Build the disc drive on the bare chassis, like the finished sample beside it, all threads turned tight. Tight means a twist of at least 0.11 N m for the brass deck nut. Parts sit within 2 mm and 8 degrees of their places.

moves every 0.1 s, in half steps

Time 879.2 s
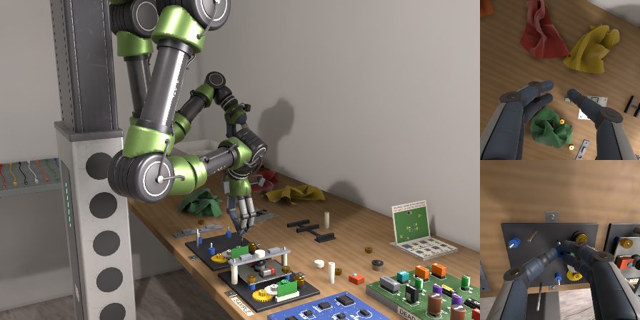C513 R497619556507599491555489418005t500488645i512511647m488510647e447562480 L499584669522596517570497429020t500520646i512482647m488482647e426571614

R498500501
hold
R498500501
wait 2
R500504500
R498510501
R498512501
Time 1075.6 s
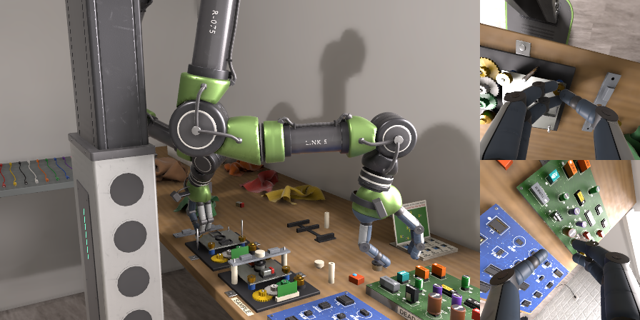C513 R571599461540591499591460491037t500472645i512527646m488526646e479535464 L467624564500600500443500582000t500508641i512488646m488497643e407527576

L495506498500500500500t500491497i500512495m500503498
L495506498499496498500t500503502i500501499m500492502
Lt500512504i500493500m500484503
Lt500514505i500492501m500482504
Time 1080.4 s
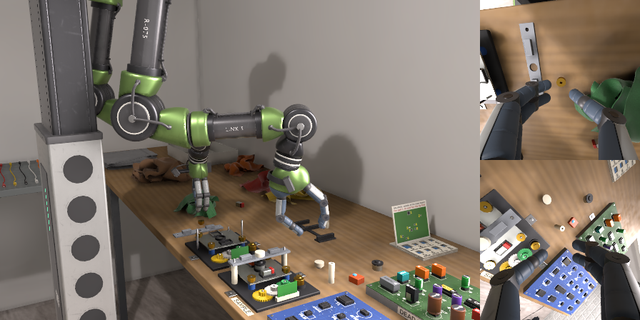C513 R535599503540592499591460491037t500472645i512527646m488526646e442535506 L465620606503600492468509594027t500523645i512478647m488478647e388535606

hold
hold
hold
hold
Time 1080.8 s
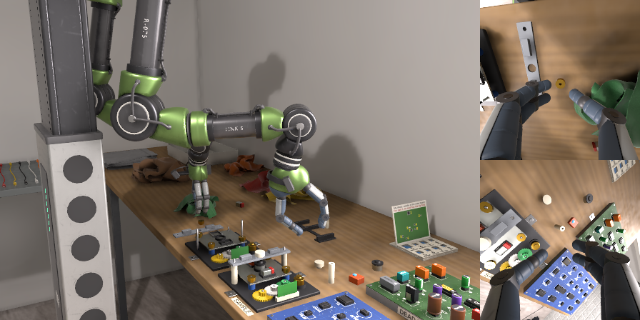C513 R535599503540591499591460491037t500472645i512527646m488526646e442535506 L464621606503600492468509594027t500523645i512478647m488478647e388535606

L500516500
L499532503
L499544503
L496544501
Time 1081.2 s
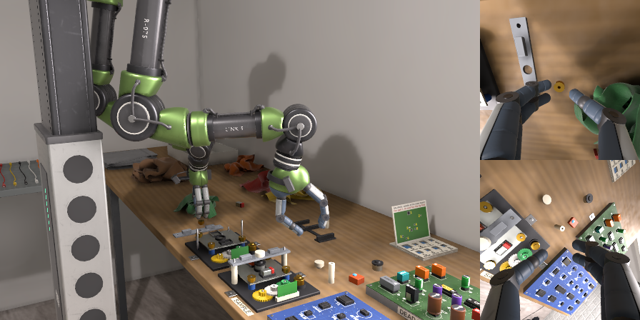C513 R535599503540591499591460491037t500472645i512527646m488526646e442535506 L464626607503600492468509594027t500523645i512478647m488478647e390535605

L498538501
L498528501t500496500i500505500m500505500
L500516500t500495500i500506500m500506500
hold
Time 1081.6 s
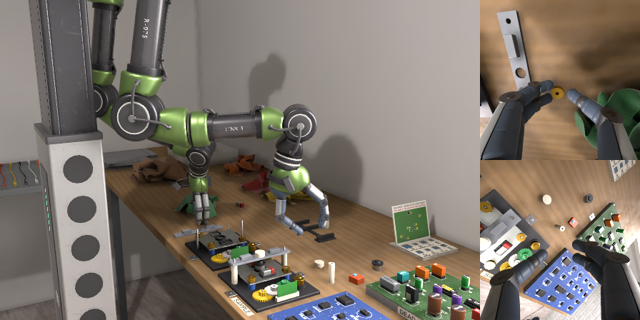C513 R535599503540591499591460491037t500472645i512527646m488526646e442535506 L464631607503600492468509594019t500519645i512483647m488483647e392536605

Lt500495500i500506500m500506500
L497502499t500495500i500506500m500506500
Li500506499m500506499
Li500506499m500506499
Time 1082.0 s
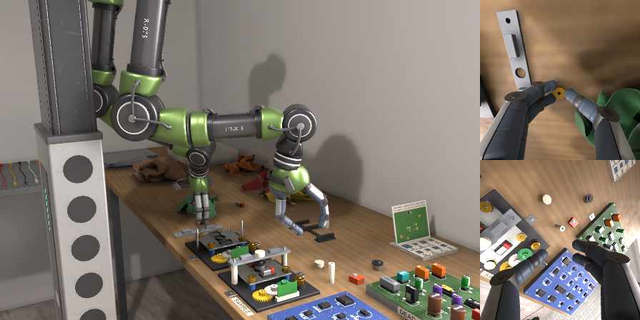C513 R535599503540591499591460491037t500472645i512527646m488526646e442535506 L464631607503600492468509594011t500516646i512488647m488488647e392536605

Lt500498499i500502499m500502499
Lt500494497i500504498m500504498
Lt500491496i500506497m500506497
hold
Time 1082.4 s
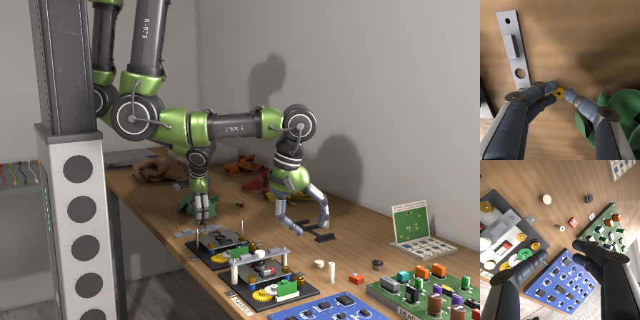C513 R535599503540591499591460491037t500472645i512527646m488526646e442535506 L464631607503600492468509594009t500515644i512489646m488488646e392536605

hold
L499476498t500493498
L505452491
L526424462
L549412429
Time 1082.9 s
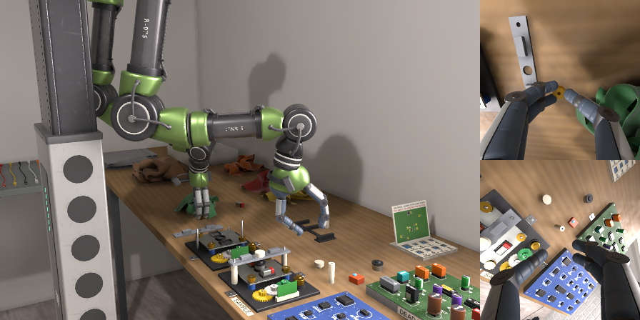C513 R535599503540591499591460491037t500472645i512527646m488526646e442535506 L465625605503600492468509594009t500515645i512489646m488489646e391535606

L572428394
L585456372500500500500
L590486363
L583504373500500500500
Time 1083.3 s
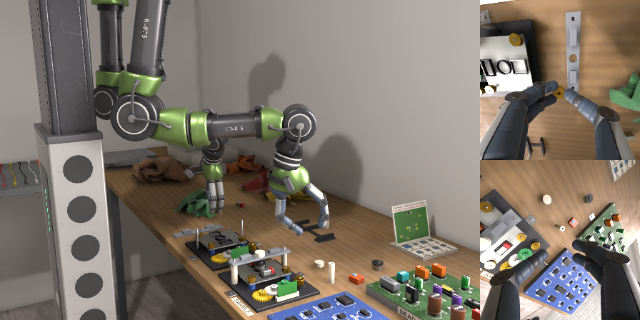C513 R535599503540591499591460491037t500472645i512527646m488526646e442535506 L479616586503600492468508594009t500515645i512489646m488489646e405537605

L560514407
L534520446
L514518475
hold
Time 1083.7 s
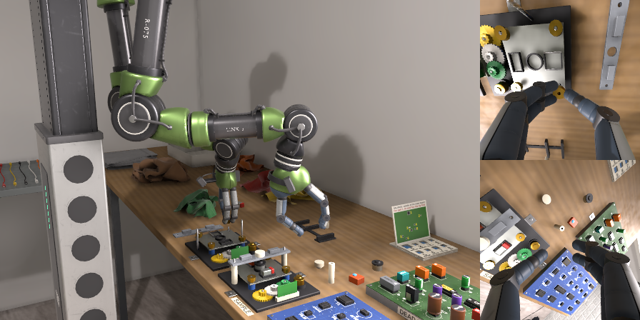C513 R535599503540592499591460491037t500472645i512527646m488526646e442535506 L487619574503600493468508594009t500515645i512489646m488489646e417537599

hold
L498502501
hold
hold
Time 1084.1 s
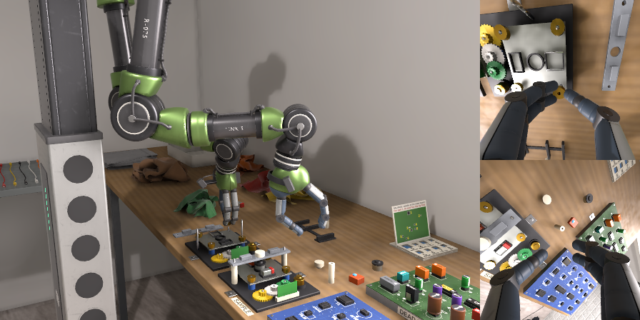C513 R535599503540591499591460491037t500472645i512527646m488526646e442535506 L487620574503600492468508594009t500515645i512489646m488489646e418537599

hold
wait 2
L496498501
hold
hold
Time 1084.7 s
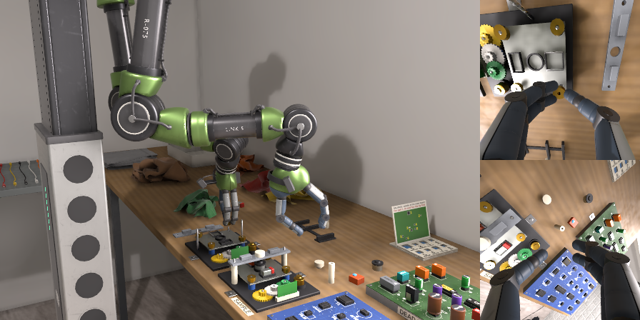C513 R535599503540591499591460491037t500472645i512527646m488526646e442535506 L487620574503600492468508594009t500515645i512489646m488489646e417537599

L496500500
hold
hold
hold
L499504503501500502500
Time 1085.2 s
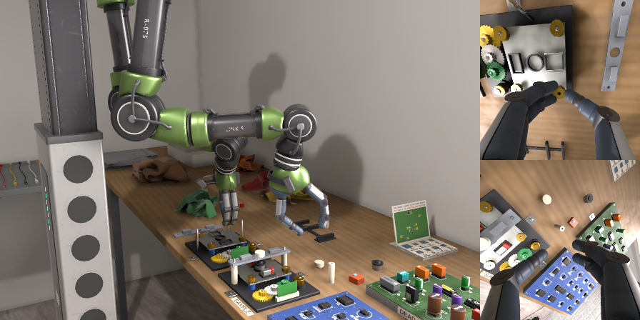C513 R535599503540591499591460491037t500472645i512527646m488526646e442535506 L487620574503600492468508594009t500515645i512489646m488489646e417537599

L499508503
L499510503
L498510501
L498510501
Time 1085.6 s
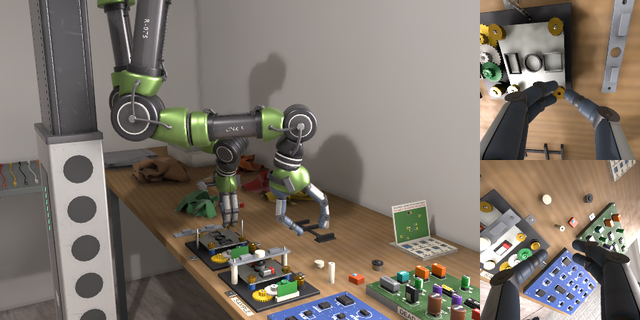C513 R535599503540591499591460491037t500472645i512527646m488526646e442535506 L487622574502600493468508594009t500515645i512489646m488489646e418537599

L498510501
L498508501
hold
hold
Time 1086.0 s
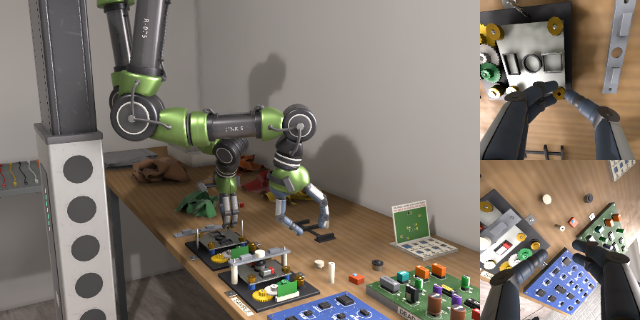C513 R535599503540591499591460491037t500472645i512527646m488526646e442535506 L487622574503600493468508594008t500515645i512489646m488489646e418537599

hold
L498498501
L498492501t500492497m500504499
L498488501
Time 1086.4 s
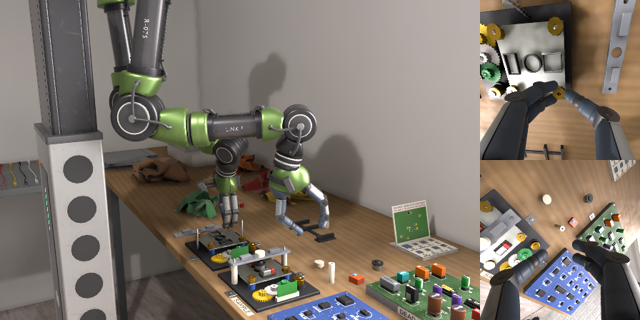C513 R535599503540591499591460491037t500472645i512527646m488526646e442535506 L487622574503600493468508594009t500515645i512489646m488489646e418537599

L498488501
L498490501
L498492501
hold
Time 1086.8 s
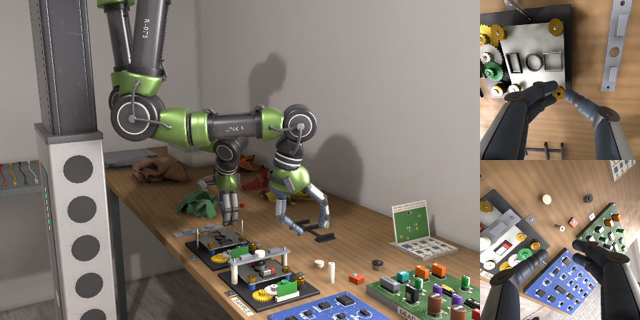C513 R535599503540591499591460491037t500472645i512527646m488526646e442535506 L487620575502600493468508594009t500514645i512488646m488489646e418537599

hold
hold
L500502500498500507500
L503506501499500513500
hold
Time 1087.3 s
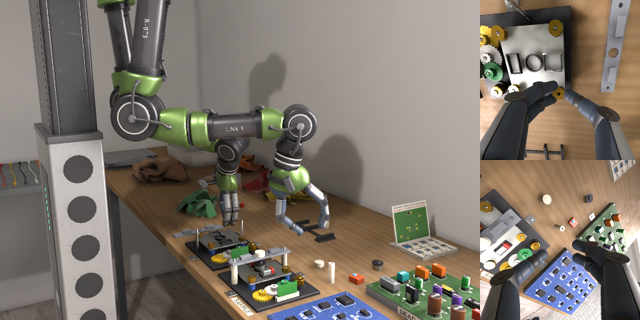C513 R535599503540591499591460491037t500472645i512527646m488526646e442535506 L487621575499600492468507594009t500514645i512488646m488489646e419537599

L503504501
L500506500
L498508501
L498510501
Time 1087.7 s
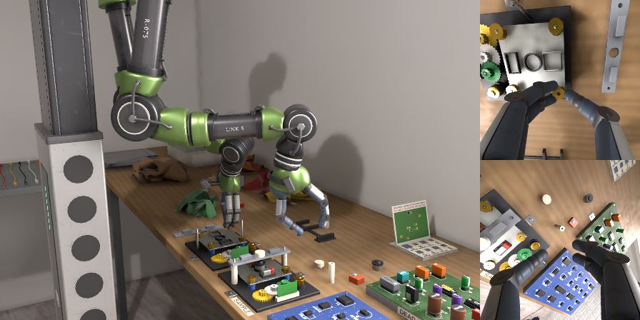C513 R535599503540592499591460491037t500472645i512527646m488526646e442535506 L487622575496600492467506594009t500514645i512488646m488489646e421537598

L498510501
hold
hold
hold
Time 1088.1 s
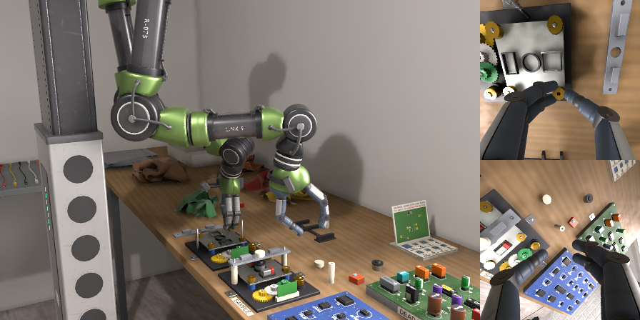C513 R535599503540591499591460491037t500472645i512527646m488526646e442535506 L488623575496600492467506594009t500514645i512488646m488489646e422537597

hold
L497504499t500489495i500508497m500508497
L497506499t500488495i500509497
L497508499m500509497
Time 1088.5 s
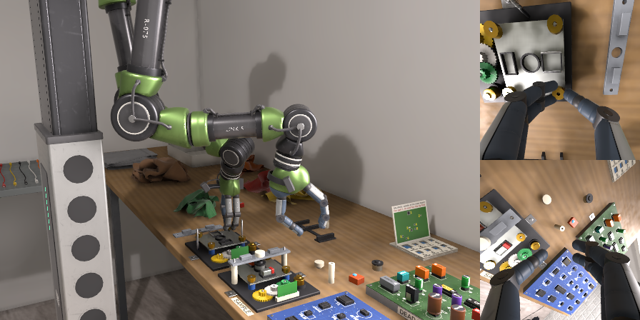C513 R535599503540591499591460491037t500472645i512527646m488526646e442535506 L487624575497600492467506594008t500513644i512488646m488489646e422537597

L498508501498508501500
L498506501498546501500
L500502500500590500500
L499500498500624500500
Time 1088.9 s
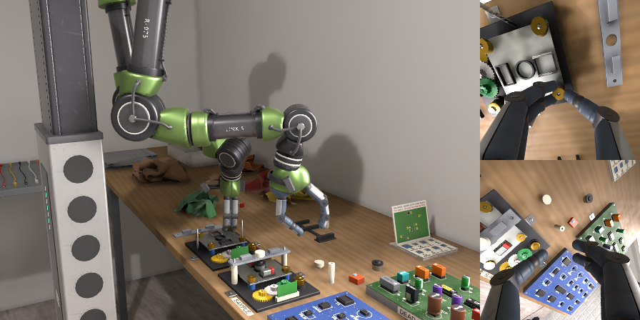C513 R535599503540592499591460491037t500472645i512527646m488526646e442535506 L488625575494600492496507600008t500514644i512488646m488489646e421537598

L501500497500640500500
L499500498502646499500
L499500498501648497500
L499500496501648497500
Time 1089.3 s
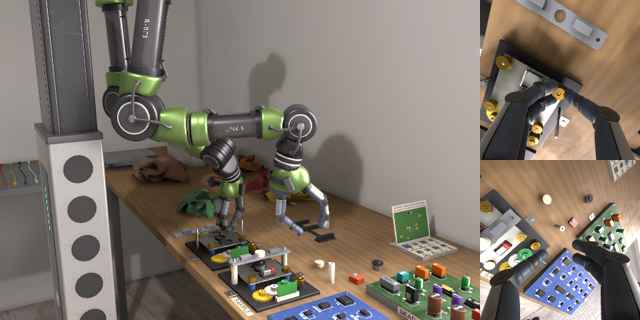C513 R535599503540592499591460491037t500472645i512527646m488526646e443535506 L488625574490599499570508571008t500514644i512489646m488489646e412538602

L499500496499646498500
L497500497499638498500
L497500497499630498500
L497500499499602496500
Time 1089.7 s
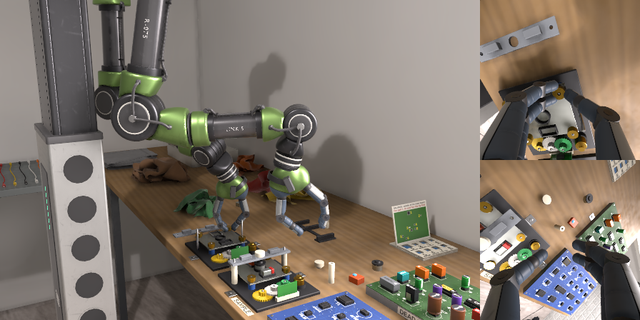C513 R535599503540592499591460491037t500472645i512527646m488526646e443535506 L488625574491599507600509501008t500514644i512489646m488489646e404537606

L497500499499564496500
hold
L498500501
hold
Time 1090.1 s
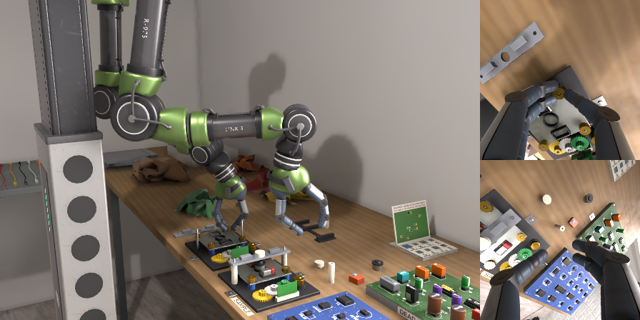C513 R535599503540591499591460491037t500472645i512527646m488526646e442535506 L488625574494600507598507481008t500514644i512489646m488489646e401537607

hold
hold
L499496503493498492500t500492497i500507498m500506498
L497494503485490489500t500497499i500502499m500502499
L497496503487464488500t500501500i500499500m500499500
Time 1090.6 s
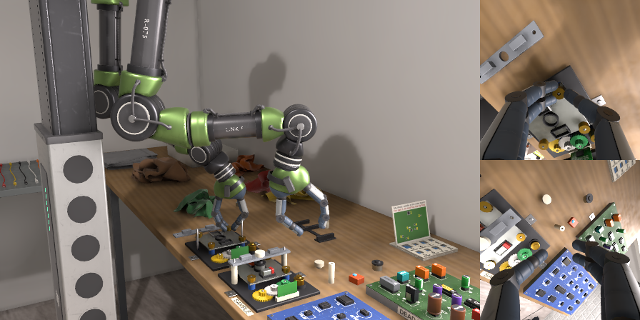C513 R535599503540591499591460491037t500472645i512527646m488526646e442535506 L488625574497600504598504483009t500514645i512488647m488489647e399537608

L497496503493436492500t500502500i500498500m500498500
L496498501497414497500t500503500i500496500m500497500
L499498503499392498500
L501498502501374497500
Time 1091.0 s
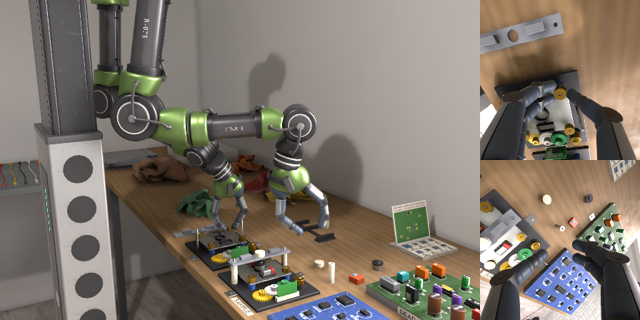C513 R535599503540591499591460491037t500472645i512527646m488526646e442535506 L487625574498600500597502525016t500519645i512485647m488486647e400537608

L502498499501362497500t500500499
L500498500501356497500t500499500
L500498500502354499500t500498500i500498500m500498500
L497498499502354499500t500499501m500497500
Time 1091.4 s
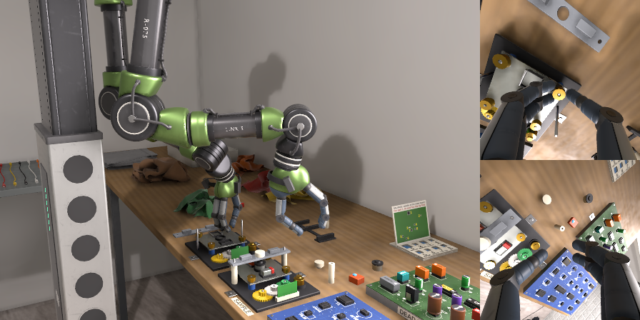C513 R535599503540591499591460491037t500472645i512527646m488526646e442535506 L487625575500600499550501587016t500518645i512484647m488484647e411538603

L497498499503354501500
L496498500503364501500t500498501i500504500m500506500
L497496499501404502500t500496500i500505500m500506500
L498498501501458502500t500495500i500505500m500506500
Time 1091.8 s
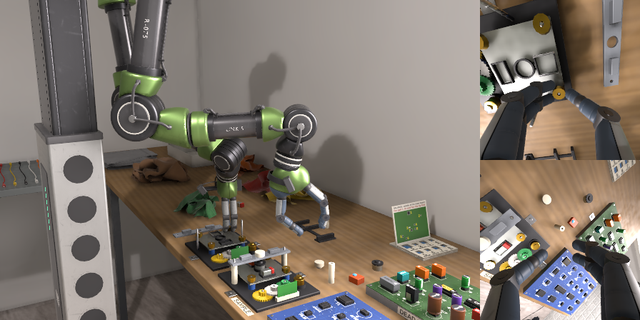C513 R535599503540592499591460491037t500472645i512527646m488526646e442535506 L487624574501600500477500597014t500516646i512485647m488486647e421537597

L498498501501528502500t500500499i500505500m500501499
L498500501501586502500t500497498i500502499m500504498
L498500501500624500500t500492497i500506498m500508497
L500498500500640500500t500486495i500508496m500510496
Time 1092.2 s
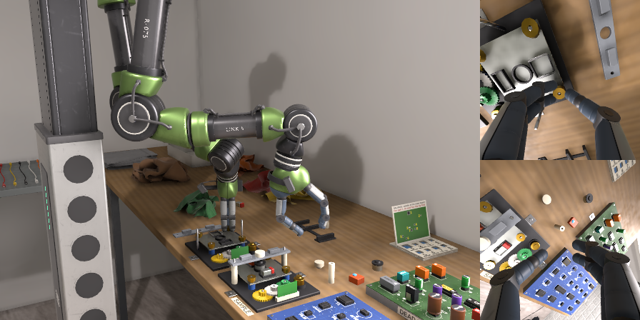C513 R535599503540592499591460491037t500472645i512527646m488526646e442535506 L487625574500600500508500600010t500515645i512488647m488488647e417537599

L500498500500644500500i500509496m500510496
L500498500499646498500t500487495
L499498498499646498500
L497498499499644498500m500509497
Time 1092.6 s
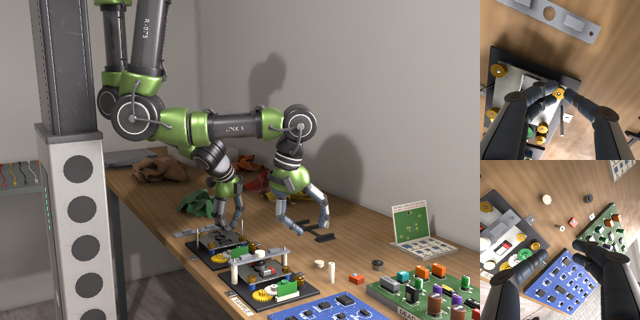C513 R535599503540592499591460491037t500472645i512527646m488526646e443535506 L488625574498600500579502562008t500514645i512489646m488489646e406537606

L497498499499630496500
L497498499499614496500
L497498499499598496500t500490496i500506498m500507498
L500496500499566496500t500496499i500502499m500503499
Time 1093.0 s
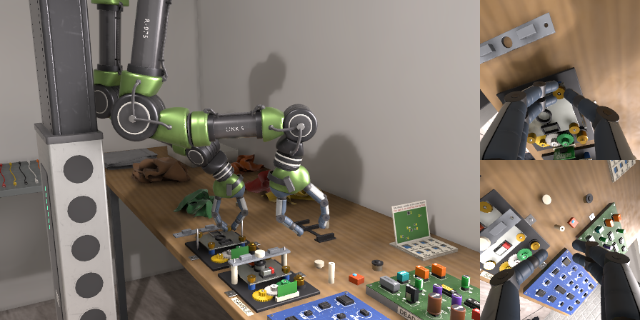C513 R535599503540592499591460491037t500472645i512527646m488526646e443535506 L488625574498600501600502498008t500514645i512489646m488489647e399537609

L500498500499530496500t500501500i500499500m500499500
L498498501499482498500t500502500i500498500m500498500
L496498501500444500500t500503500i500497500m500497500
L498498501500418500500t500503500i500497500
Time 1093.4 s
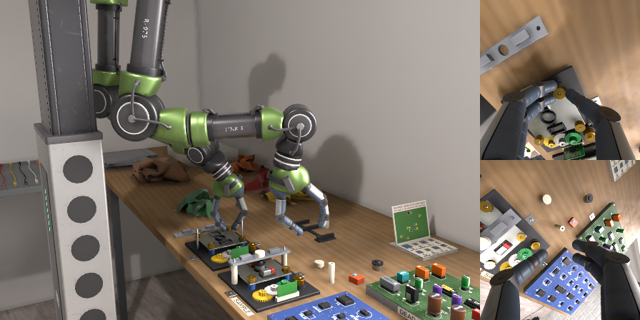C513 R535599503540591499591460491037t500472645i512527646m488526646e442535506 L488624574499600500600501496013t500517646i512487646m488487647e398537609

L501500502499394498500
L501500502501376497500t500501499m500499499
L501498502501362497500
L500496500501356497500t500499500i500499500m500497500
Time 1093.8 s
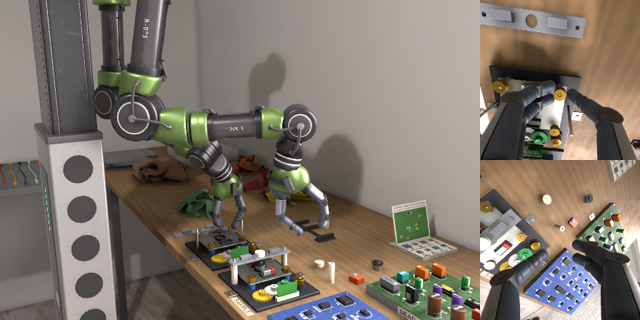C513 R535599503540591499591460491037t500472645i512527646m488526646e442535506 L487625575499600499582501558017t500519645i512484646m488485646e405537606

L500496500502354499500
L497498499502354499500i500498500
L497498499503354501500t500501500
L496498500503360501500t500497500i500503500m500503500
